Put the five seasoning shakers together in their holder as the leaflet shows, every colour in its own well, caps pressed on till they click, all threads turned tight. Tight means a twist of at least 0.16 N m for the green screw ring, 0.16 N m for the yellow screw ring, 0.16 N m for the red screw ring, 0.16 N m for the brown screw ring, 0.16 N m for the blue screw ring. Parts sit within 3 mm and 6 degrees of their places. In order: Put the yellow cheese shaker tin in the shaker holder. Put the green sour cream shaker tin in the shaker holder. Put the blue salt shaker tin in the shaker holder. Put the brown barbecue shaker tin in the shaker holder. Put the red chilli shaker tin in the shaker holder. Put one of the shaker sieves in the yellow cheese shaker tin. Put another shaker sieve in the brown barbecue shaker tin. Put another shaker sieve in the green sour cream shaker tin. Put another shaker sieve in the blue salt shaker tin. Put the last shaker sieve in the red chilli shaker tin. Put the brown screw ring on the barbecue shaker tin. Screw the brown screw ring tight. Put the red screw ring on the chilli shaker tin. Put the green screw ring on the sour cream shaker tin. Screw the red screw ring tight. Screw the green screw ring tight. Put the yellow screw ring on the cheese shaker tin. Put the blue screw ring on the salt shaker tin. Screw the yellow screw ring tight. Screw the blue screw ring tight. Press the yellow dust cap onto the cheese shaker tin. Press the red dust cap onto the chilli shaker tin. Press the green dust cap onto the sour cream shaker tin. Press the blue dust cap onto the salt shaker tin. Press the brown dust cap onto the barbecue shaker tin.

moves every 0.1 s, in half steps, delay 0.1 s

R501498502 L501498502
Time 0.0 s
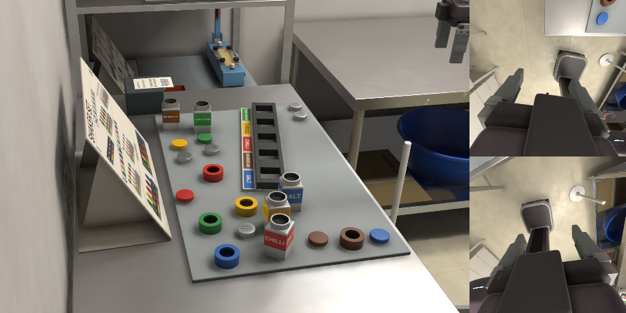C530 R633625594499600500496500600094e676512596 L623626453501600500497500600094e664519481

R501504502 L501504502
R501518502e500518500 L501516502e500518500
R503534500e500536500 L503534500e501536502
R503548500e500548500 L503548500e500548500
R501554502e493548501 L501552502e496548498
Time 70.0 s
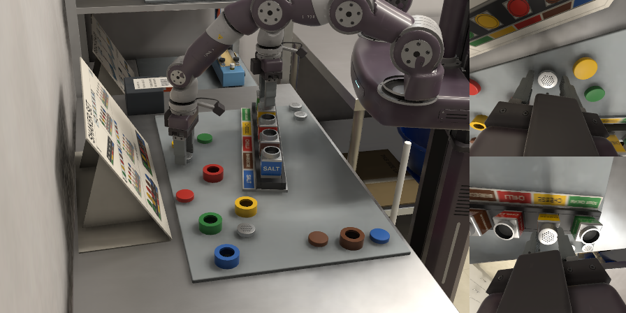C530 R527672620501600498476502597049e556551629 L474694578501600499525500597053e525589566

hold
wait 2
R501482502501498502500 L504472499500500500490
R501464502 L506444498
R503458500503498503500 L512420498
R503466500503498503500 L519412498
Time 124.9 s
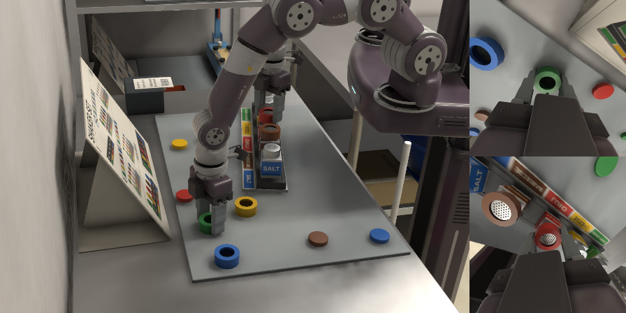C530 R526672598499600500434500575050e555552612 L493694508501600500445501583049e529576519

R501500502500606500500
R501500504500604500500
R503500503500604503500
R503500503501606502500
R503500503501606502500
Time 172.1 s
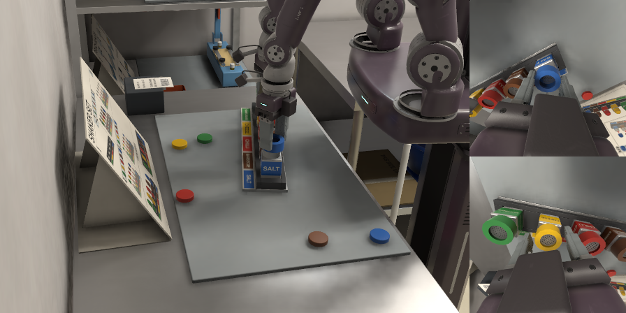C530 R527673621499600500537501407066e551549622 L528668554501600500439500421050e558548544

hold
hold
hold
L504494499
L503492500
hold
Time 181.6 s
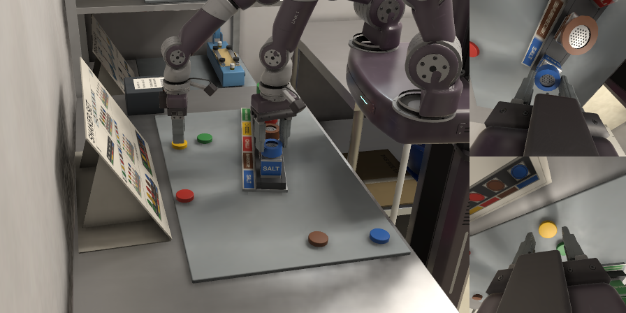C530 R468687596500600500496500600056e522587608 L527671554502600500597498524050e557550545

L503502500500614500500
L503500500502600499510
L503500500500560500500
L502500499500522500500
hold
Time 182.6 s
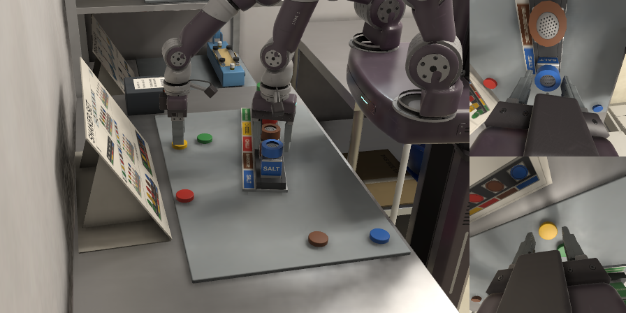C530 R468688596500600500496500600056e522587608 L528671554501600499599499490060e556550545

L501500502500392500500
L501500502500392500500
L503500500500392500500
L502500499500394500500
L502500499497392500500
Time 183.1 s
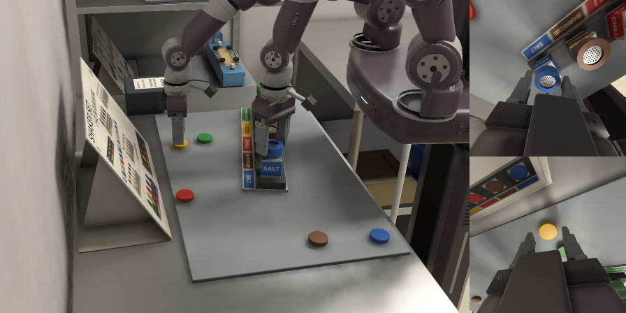C530 R468688596500600500496500600056e522587608 L528672554501600500564499577060e556551545

L503500500497392500500
L503500500500392500500
L503500500501392502500
L502500499498392501500
L503500500498392501500
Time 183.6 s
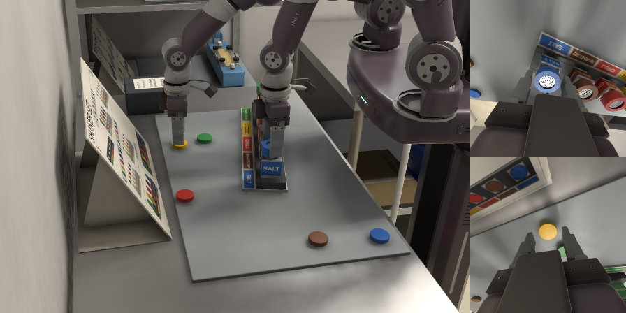C530 R468688596500600500496500600056e522587608 L528672554502600500472501596060e556551545

L501500502500392500500
L501500502500392500500
L502500499498392501500
L502500499498392501500
L503500500500392500500
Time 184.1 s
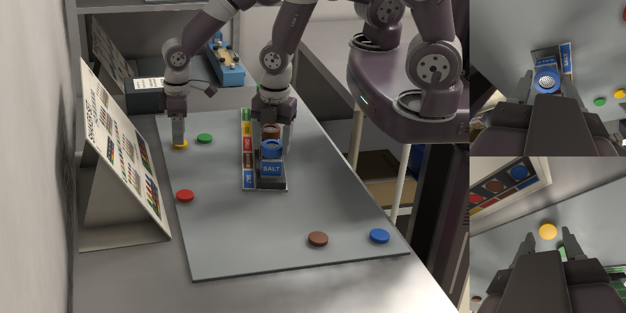C530 R468688596500600500496500600056e522587608 L528672554502600499404502529060e556551545

L503500500500406500500
L502498499498444501500
L500498500
L501498502
hold
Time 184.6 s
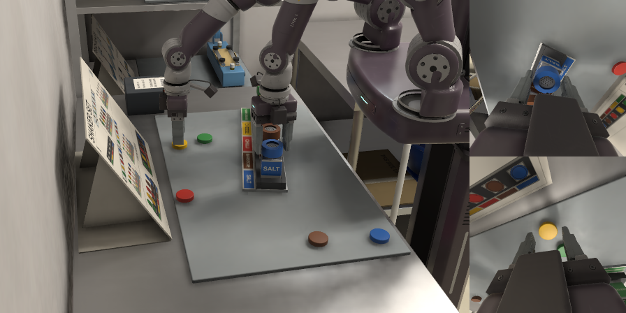C530 R468688596500600500496500600056e522587608 L527673554502600499403502476060e555551546

L503498500501502502487
hold
L502498499500500500500
hold
R502502499 L502498499500512500490
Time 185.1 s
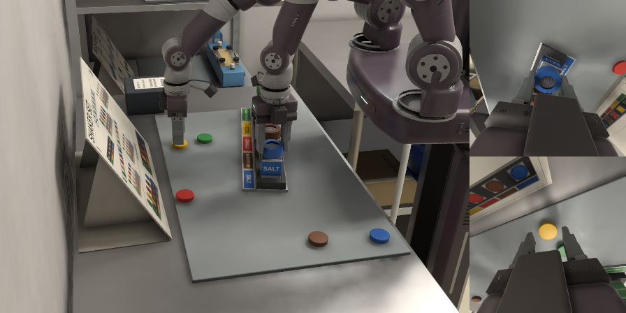C530 R468688596500600500496500600056e522587608 L528673554502600499403501477049e556551545

R503516500 L502500499500550500490
R503526500 L502500499500586500490
R503524500 L502500499500604500500
R502516499500500500481 L502500499502608499500
L502500499502608499500
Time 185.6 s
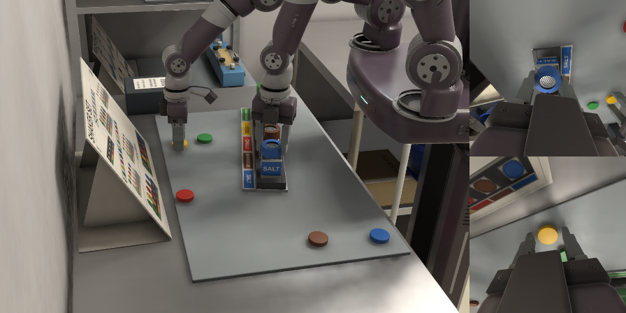C530 R468692596500600500496500600051e522591608 L528673554502600499408502538049e555551545

L503500500500604500500
L501500502500606500500
L500500500502606499500
L500500500502606499500
L502500499500608500500
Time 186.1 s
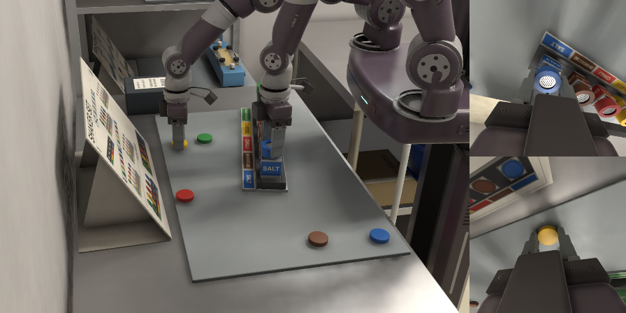C530 R468693596500600500496500600041e521592608 L528673554502600499478501597049e555551546

L503500500500608500500
L502500499502604499500
L502500499502606499500
L503500500500606500500
L503500500500606500500
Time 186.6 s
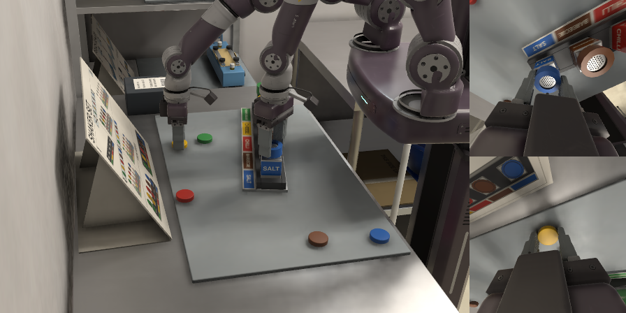C530 R468693596500600500496500600041e521592608 L528673554502600500568499574049e555551545

L503500500500606500500
L502500499502608499500
L502500499502608499500
L502500499500606500500
L503500500500604500500
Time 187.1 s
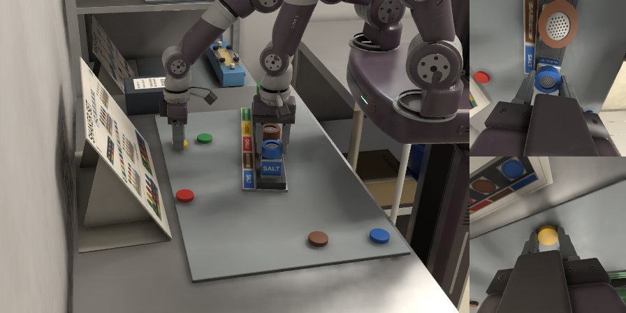C530 R468693596500600500496500600041e521592608 L528673554502600500599498486049e555552545

L503500500500604500500
L503500500500608500500
L503500500500606500500
L502500499500596500500
L502500499502572499500
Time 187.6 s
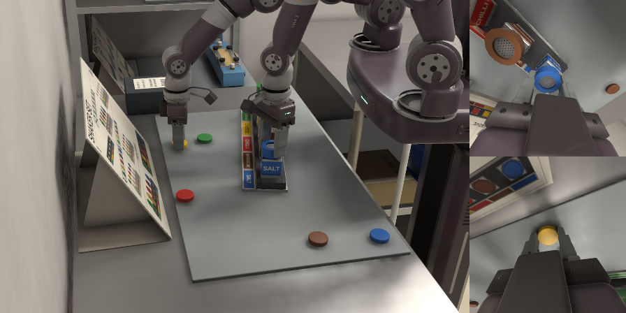C530 R468693596500600500496500600041e521592608 L528673554501600499546499411049e555552546

L502500499500546500500
L503500500500528500500
L503500500499520498500
L502500499499514498500
L502500499500510500500
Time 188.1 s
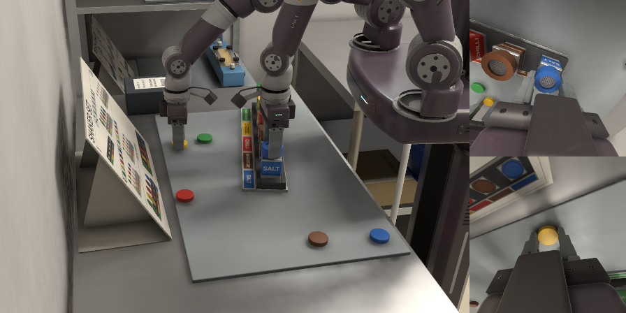C530 R468693596500600500496500600041e521592608 L528673554502600500514499401049e555552546

L502500499500508500500
L503500500500508500500
L503500500500508500500
L503500500500508500500
L502500499499508498500
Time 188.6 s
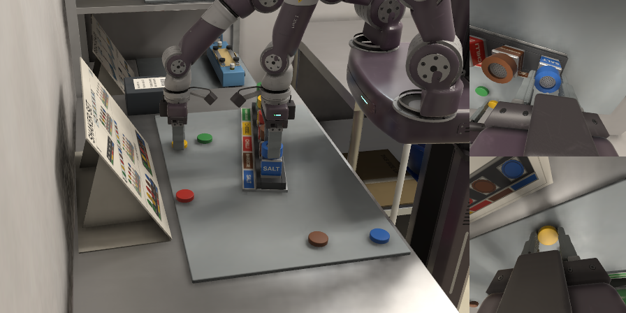C530 R468693596500600500496500600041e521592608 L528673554501600500507500400049e555552546

R503498500 L502498499500498500500
hold
hold
L501498502
hold
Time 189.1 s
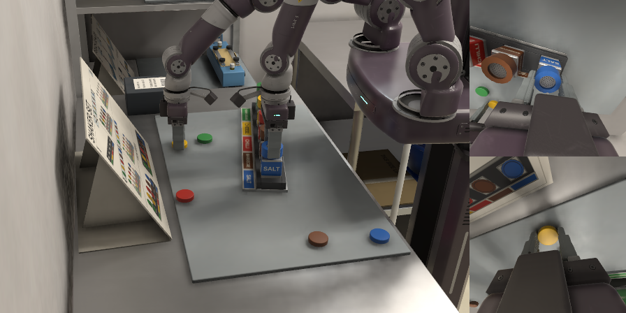C530 R468693596500600500496500600041e522591608 L528673554501600500508500400049e555552545

L501498502500500500517
hold
hold
hold
R507488502500500500490 L502486499
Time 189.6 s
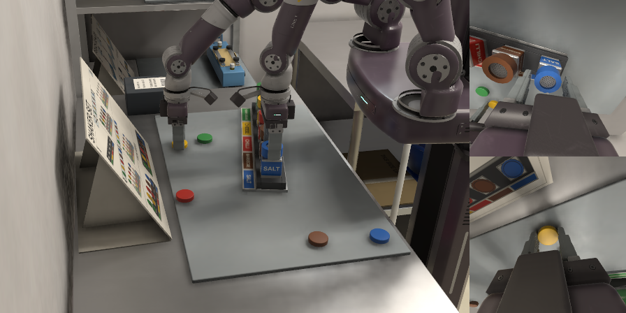C530 R468693596500600500496500600041e522591608 L528673554502600500508500400066e555552546

R519464508 L502458499
R545444517 L493440495500484500490
R575434529 L474444488500450500500
R597434539 L454466481500418500500
R605438543 L440492477500402500500
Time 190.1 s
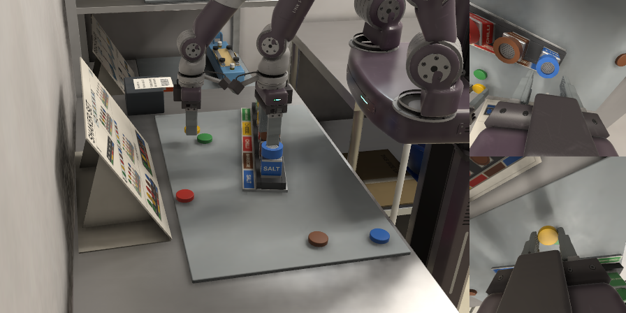C530 R479681600499600500496500600040e526577610 L523663553501600500531500405056e559546543

R608440543 L437510477500396500500
R611440543 L436520475498394501500
R611440543 L437522474498394501500
R610440542 L438524476498394501500
R608450543 L438524476498396501500
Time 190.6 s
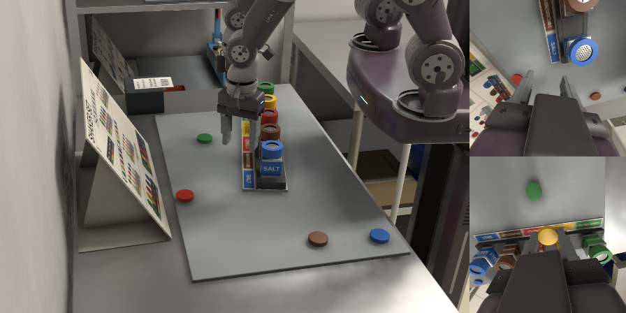C530 R506666612498600500496500600040e544552617 L507666546502600501595499469056e550552539

R608466543 L438524476498396501500
R592490536 L438524476500394503500
R555520520 L438524476500394503500
R523530509 L436528475498394501500
R507520502 L437530477500394500500
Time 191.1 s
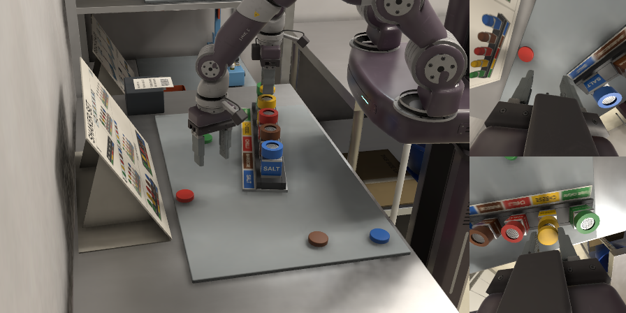C530 R527663620500600500496500600040e558542622 L491673540501600500580499560056e539563536

L444536479500394503500
L454544481500394503500
L466550484500414503500
L480552491500452503500
L492542496
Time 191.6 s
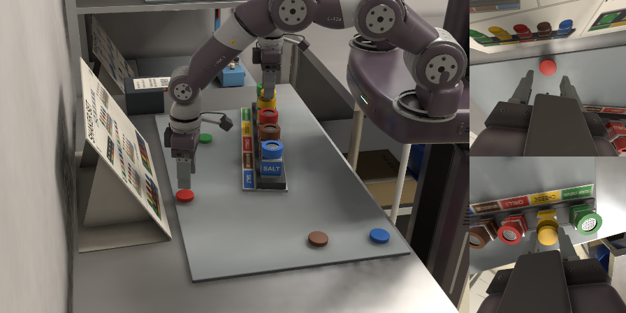C530 R527665620500600500496500600040e557544622 L478684535501600500506500600056e530578533

L497520500501498502500
L500504500
hold
hold
L503500500
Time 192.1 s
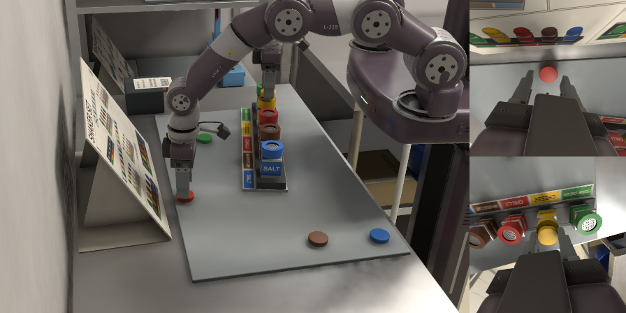C530 R527665620500600500496500600040e557544622 L477688534501600500504500600056e529583533

R500502500 L503506503
R500504500500500503500 L504508505497500500500
R500504500 L503510503
R500506500 L501510502
R502508499 L502510499
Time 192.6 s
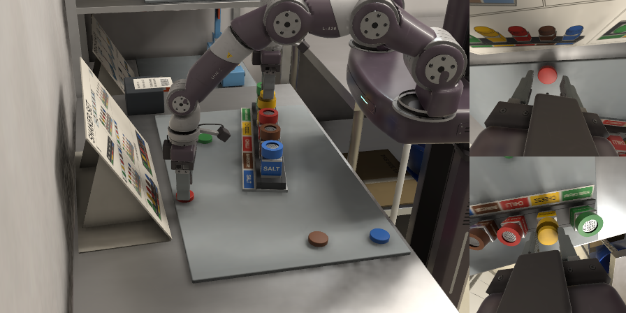C530 R526666620499600500496500600040e556544622 L478691535501600499504501600056e528585533

R502508499 L502510499
R502508499 L503510500
R503508500 L503510500
R503510500 L502508499
hold
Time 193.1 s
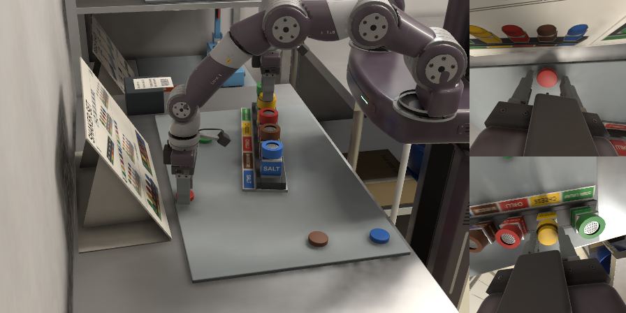C530 R526667620499600500496500600040e555546622 L478694535501600499504501600056e528587533

L500502500
hold
L501498502
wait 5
R500498500
hold
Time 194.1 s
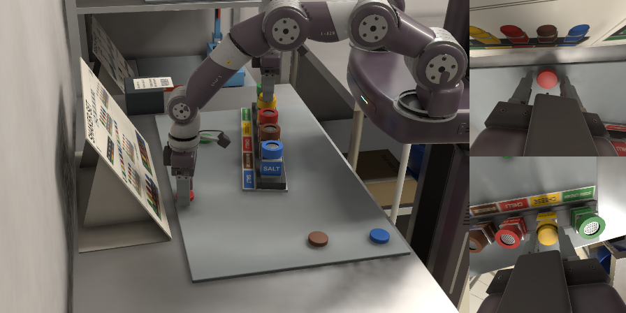C530 R526668620499600500496500600040e555546622 L478694535501600499504501600056e528588533

hold
R503500500
R503500500501500502516 L503496500500500500482
hold
L500498500
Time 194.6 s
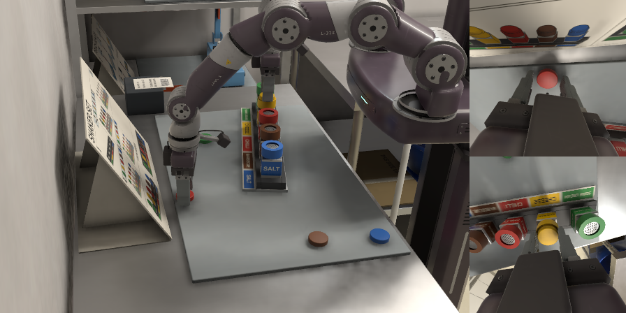C530 R526668620499600500496500600055e555546622 L478694535501600499504501600048e528588533

hold
hold
hold
R498480507500506500500 L512470511500500500490
R492464519500512500500 L523444525
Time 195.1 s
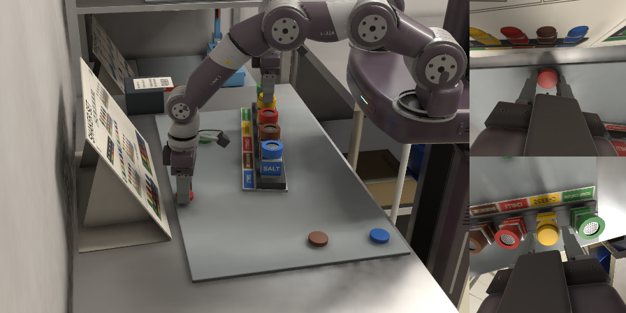C530 R526668620499600501496499600056e555546622 L478694535501600499504501600041e528588533

R481466539498520501500 L547430554
R470482558497528500500 L570436579502502499500
R462490567499534498500 L580440594
R462494567500534500500 L583446598
R466494559501530502500 L586446598
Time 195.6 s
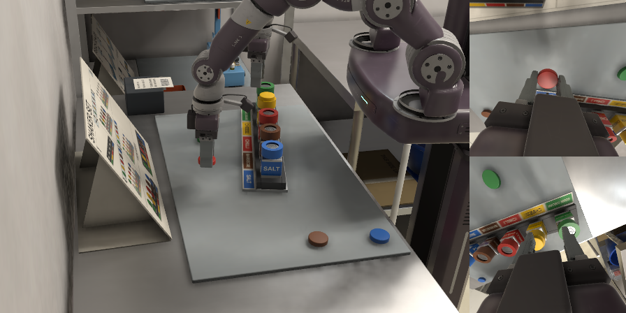C530 R519662633499600499519501598056e556544628 L492678553500600499504501600040e536569542

R473496546501524502500 L586446598503500497500
R485496526 L587446597
R495498509 L586446598
L586446598
L584452596
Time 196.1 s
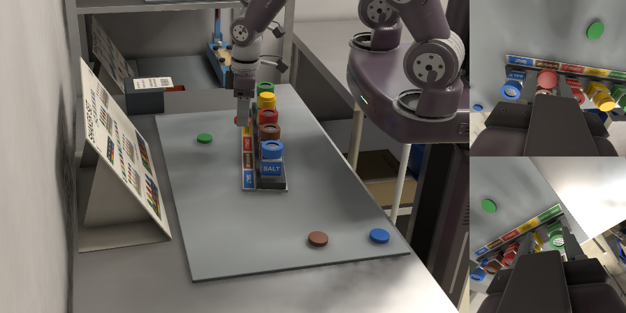C530 R514661642499600499532501595056e553545634 L513664579500600500504500600040e552555556

L582476593
L576502586503500497500
R502498499500502500500 L551528556
L522540523
L505530503
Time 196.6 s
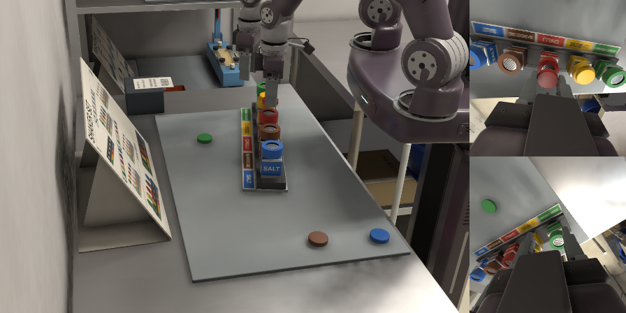C530 R514661642498600499533501594056e553545634 L529663598501600500504500600040e563552567

hold
hold
hold
hold
hold
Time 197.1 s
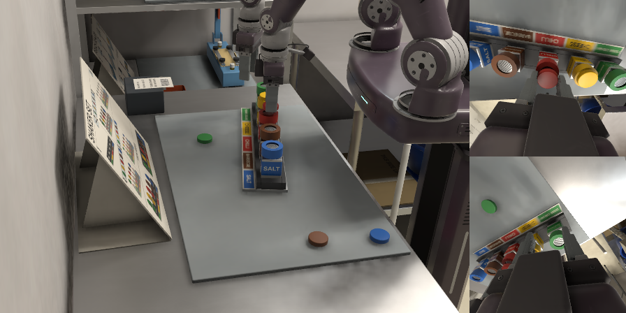C530 R514661642498600499533501594056e553545634 L529666598501600501504499600040e562554568

R502498496
R501498494
hold
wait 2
L499500498
L495502497497500500500
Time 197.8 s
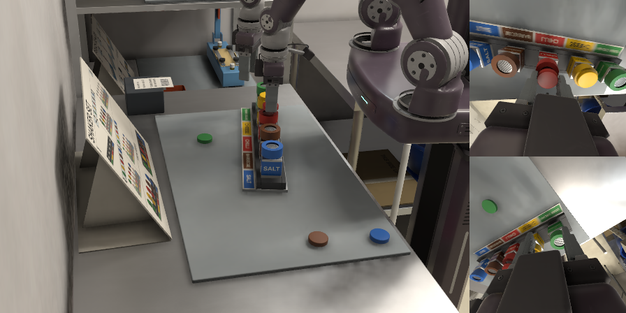C530 R513661641499600499533501594056e553545633 L529666598501600501504499600040e562554568

L495504497
L499504496498500501500
L503504497
L502506499
L502508499
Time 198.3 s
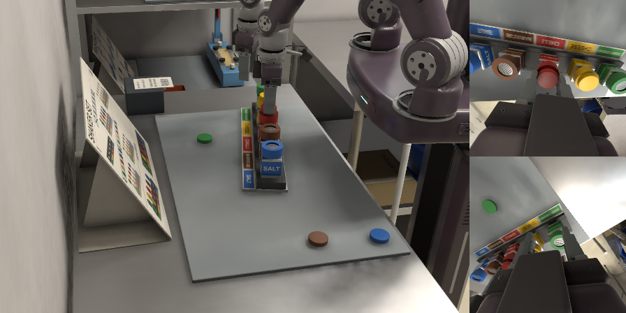C530 R513661641499600499533501594056e553545633 L528667598501600499504501600040e561555569

L502508499
L502508499
L502508499
L502510499
hold
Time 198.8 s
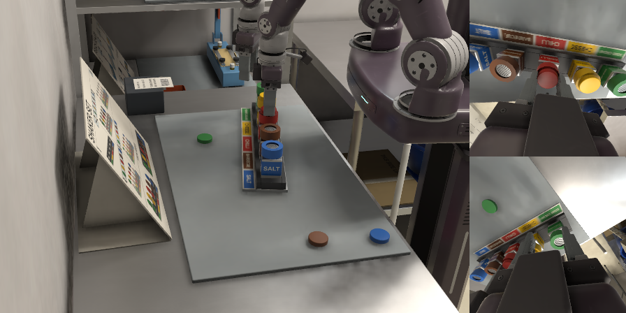C530 R514661641498600499533501594056e553545633 L528669598500600499504501600040e560556569

hold
L500498500
hold
hold
L502500499
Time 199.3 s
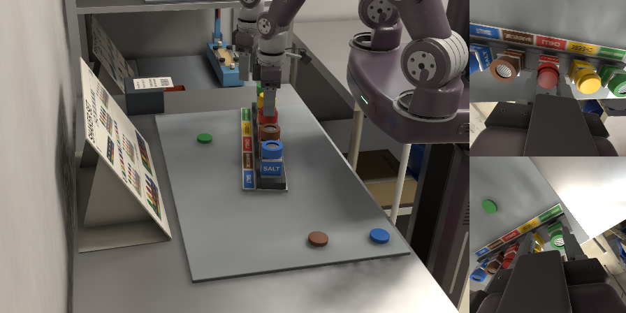C530 R513661641499600499533501594056e553546633 L528669598501600498504502600040e560557569

L503498497500500500500
hold
hold
hold
hold
L502498499500500500516
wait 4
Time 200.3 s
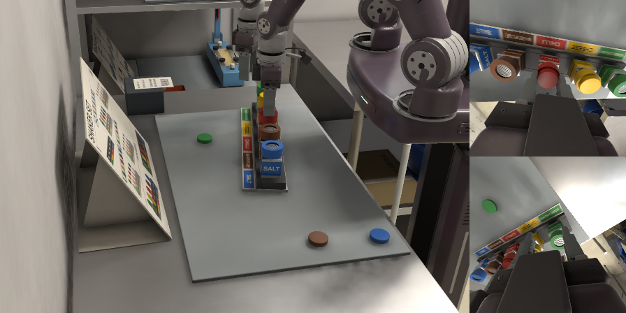C530 R513661641499600499533501594056e553545633 L528669598501600498504502600040e560557569

hold
L502484493501506502500
L504460483501518502500
R494500487500496500500 L505452459501542502500
R478504467500492500500 L505468424500574500500
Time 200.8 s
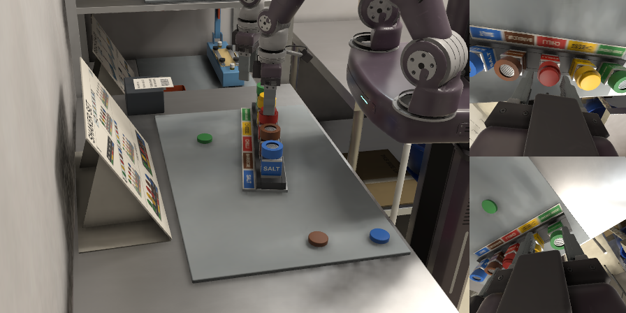C530 R513661641499600499533501594056e553545633 L528665597500600499510501600056e561554567

R457518442501484502500 L503486399500596500500
R439542423501478502500 L500496393499604498500
R430558412500474500500 L502498402499596498500
R427564408500472500500 L503500422499576498500
R427564408500472503500 L504500448498550501500
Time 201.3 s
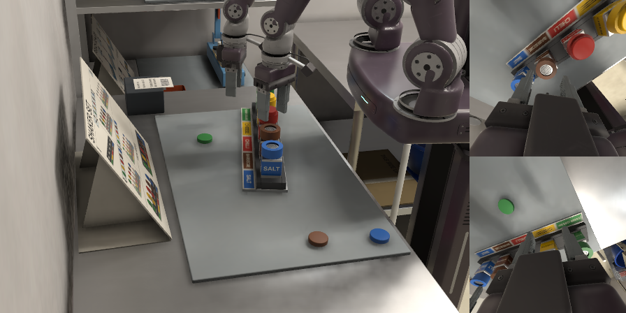C530 R501669626499600500519500598056e542554625 L528661574501600500577499563056e563546554

R431566409500474503500 L504500476498522501500
R442560423500478503500
R461552449500484503500 L502500499
R477536472498490504500
R493516488
